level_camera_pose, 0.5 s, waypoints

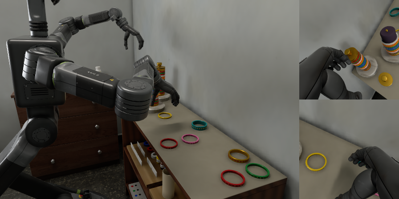R 58 353 948, -9 97 22, 96 2 28, 88, tips 15 -5 125, 21 98 125, 4 99 125, -13 99 121, -27 96 106. L -103 143 1360, 0 100 0, -98 0 18, 67, tips 15 -6 124, 21 -88 125, 4 -88 125, -13 -88 121, -27 -90 108. Base. Camera 475, 0 34 94, 100 1 0
R515588487491597522596502528088t500500500i500500500m500500500r500500500l500500500 L474536590500600500402500518067t500500500i500500500m500500500r500500500l500500500 B500500500

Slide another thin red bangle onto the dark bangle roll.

R519608444500600500600500509089l499503499
